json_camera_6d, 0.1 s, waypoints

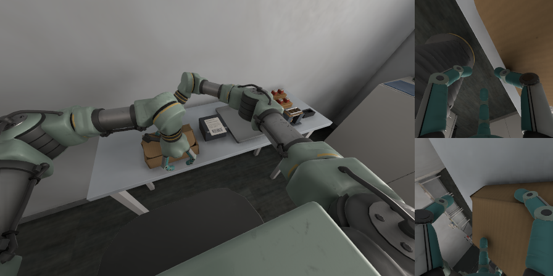R -216 -53 632, -63 73 27, 75 66 -6, 123, tips 0 -68 147, 67 27 145, -59 33 146. L -106 86 519, -2 63 78, -35 -73 58, 48, tips 0 30 146, 29 -16 147, -29 -16 147. Base. Head -20 48. Camera 546, 0 -67 -75
{"right": {"position": [-0.216, -0.053, 0.632], "rotation": [0.224, -0.167, 0.960, 0.747, 0.662, -0.059], "gripper": 0.123, "thumb": [0.000, -0.068, 0.147], "index": [0.067, 0.027, 0.145], "middle": [-0.059, 0.033, 0.146]}, "left": {"position": [-0.106, 0.086, 0.519], "rotation": [-0.936, 0.260, -0.239, -0.352, -0.731, 0.585], "gripper": 0.048, "thumb": [0.000, 0.030, 0.146], "index": [0.029, -0.016, 0.147], "middle": [-0.029, -0.016, 0.147]}, "base": [0.000, 0.000, 0.000], "head": [-0.356, 0.837]}

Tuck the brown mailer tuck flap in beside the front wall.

{"right": {"position": [-0.217, -0.049, 0.630], "rotation": [0.242, -0.144, 0.959, 0.739, 0.668, -0.087], "gripper": 0.108, "thumb": [0.000, -0.068, 0.147], "index": [0.051, 0.039, 0.147], "middle": [-0.059, 0.034, 0.146]}, "left": {"position": [-0.109, 0.083, 0.526], "rotation": [-0.933, 0.265, -0.243, -0.358, -0.742, 0.567], "gripper": 0.058, "thumb": [0.000, 0.045, 0.148], "index": [0.029, -0.016, 0.147], "middle": [-0.029, -0.015, 0.147]}, "base": [0.000, 0.000, 0.000], "head": [-0.351, 0.837]}
